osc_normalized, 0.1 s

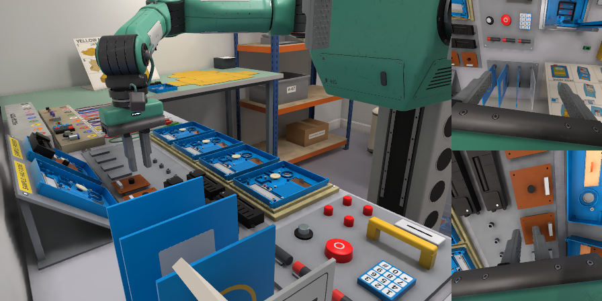R 637 -86 50, 0 0 -100, 99 12 0, 19. L 545 366 293, 0 0 -100, 0 100 0, 110. Camera 755 533 307, -42 -83 -37, -88 47 -5

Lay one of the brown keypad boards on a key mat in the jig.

[0.037, -0.025, -0.020, 0.000, 0.000, 0.000, 0.65, 0.000, 0.000, 0.000, 0.000, 0.000, 0.000, -1.00]
